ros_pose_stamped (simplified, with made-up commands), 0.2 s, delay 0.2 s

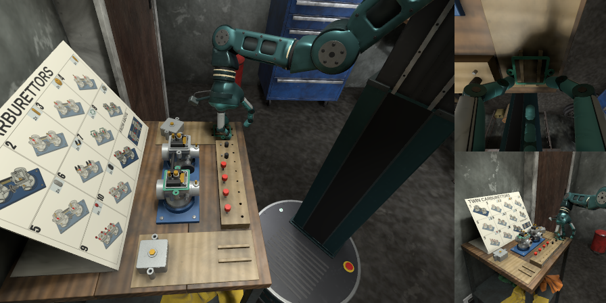R 212 -343 31, -22 17 -96, -92 -37 14, 63, tips 0 -39 153, 34 20 152, -35 20 152. Base. Camera 657 40 520, -52 -46 -72, -72 69 8
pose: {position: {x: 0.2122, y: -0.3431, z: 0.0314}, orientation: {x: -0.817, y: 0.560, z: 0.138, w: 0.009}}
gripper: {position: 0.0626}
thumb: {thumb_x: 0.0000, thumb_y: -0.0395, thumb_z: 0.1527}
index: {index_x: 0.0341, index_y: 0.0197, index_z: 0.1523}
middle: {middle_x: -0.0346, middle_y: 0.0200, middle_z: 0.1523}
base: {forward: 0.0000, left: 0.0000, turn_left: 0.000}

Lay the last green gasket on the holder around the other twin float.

gripper: {position: 0.0470}
thumb: {thumb_x: 0.0000, thumb_y: -0.0335, thumb_z: 0.1517}
index: {index_x: 0.0266, index_y: 0.0151, index_z: 0.1513}
middle: {middle_x: -0.0266, middle_y: 0.0151, middle_z: 0.1513}
